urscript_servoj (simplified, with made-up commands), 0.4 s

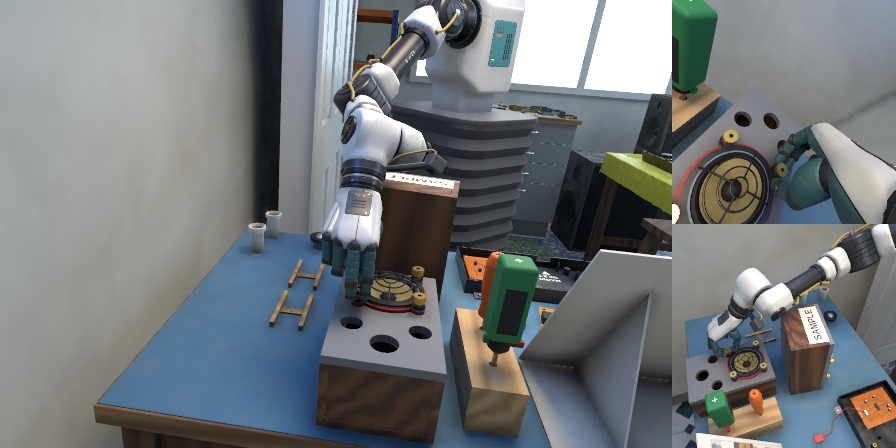R joints 13 53 65 34 -55 29, 428 -690 137, -1 0 -100, 73 -68 -1, 17, tips 15 31 124, 24 63 125, 6 63 125, -10 40 65, -21 39 58. Torso joints 440. Base. Camera 878 -1057 456, -76 54 -36, 55 83 7
servoj([0.2344, 0.9288, 1.1397, 0.5953, -0.9600, 0.5002])
rq_move(209)
set_thumb([0.015, 0.031, 0.124])
set_index([0.024, 0.063, 0.125])
set_middle([0.006, 0.063, 0.125])
set_ring([-0.010, 0.040, 0.065])
set_little([-0.021, 0.039, 0.058])
set_torso([0.440])
set_base([0.000, 0.000, 0.0000])

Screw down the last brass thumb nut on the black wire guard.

servoj([0.3428, 0.9967, 0.9596, 1.1183, -0.9362, -0.3457])
rq_move(205)
set_thumb([0.015, 0.030, 0.124])
set_index([0.024, 0.064, 0.125])
set_middle([0.005, 0.063, 0.125])
set_ring([-0.010, 0.041, 0.065])
set_little([-0.021, 0.039, 0.060])
